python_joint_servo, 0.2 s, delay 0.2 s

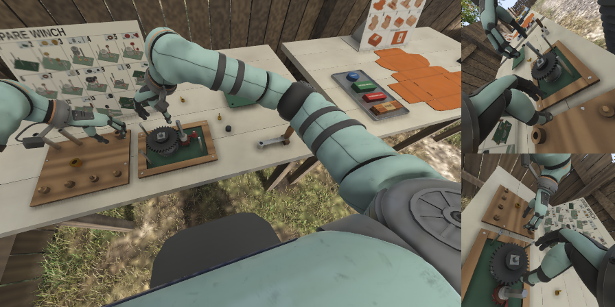R joints 78 25 -50 95 90 -90 46, 482 87 160, -2 0 -100, 52 85 -1, 59, tips 13 3 104, 20 75 106, 5 75 105. L joints 46 60 -27 98 121 -90 -13, 497 238 95, 0 0 -100, -26 96 0, 34, tips 13 -16 105, 20 -63 106, 5 -63 105. Torso joints 241. Base. Camera 129 -18 499, 47 -17 -87, -28 -96 4
right.servo_j([1.370, 0.430, -0.872, 1.662, 1.570, -1.573, 0.810])
right.gripper.move(0.059)
right.move_thumb(0.013, 0.003, 0.104)
right.move_index(0.020, 0.075, 0.106)
right.move_middle(0.005, 0.075, 0.105)
left.servo_j([0.803, 1.053, -0.463, 1.711, 2.119, -1.579, -0.235])
left.gripper.move(0.034)
left.move_thumb(0.013, -0.016, 0.105)
left.move_index(0.020, -0.063, 0.106)
left.move_middle(0.005, -0.063, 0.105)
torso.move(0.241)
base.move(0.000, 0.000, 0.000)

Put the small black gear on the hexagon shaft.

right.servo_j([1.302, 0.640, -0.818, 1.778, 1.614, -1.585, 0.848])
right.move_thumb(0.013, 0.003, 0.105)
left.servo_j([0.804, 1.054, -0.463, 1.710, 2.120, -1.580, -0.235])
left.move_index(0.020, -0.062, 0.106)
